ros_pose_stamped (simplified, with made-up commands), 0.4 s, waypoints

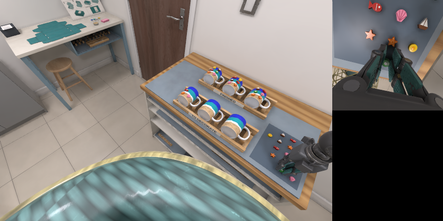R 505 -307 837, 1 0 -100, -23 -97 0, 16. Base. Camera 114 37 1434, 52 31 -80, 52 -86 0
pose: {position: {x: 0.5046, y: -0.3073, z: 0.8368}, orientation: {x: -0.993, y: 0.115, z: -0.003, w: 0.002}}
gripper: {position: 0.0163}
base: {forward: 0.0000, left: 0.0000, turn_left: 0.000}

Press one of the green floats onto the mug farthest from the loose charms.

pose: {position: {x: 0.5355, y: -0.1973, z: 0.9362}, orientation: {x: -0.993, y: 0.114, z: 0.000, w: 0.009}}
gripper: {position: 0.0000}
base: {forward: -0.0002, left: 0.0000, turn_left: 0.000}
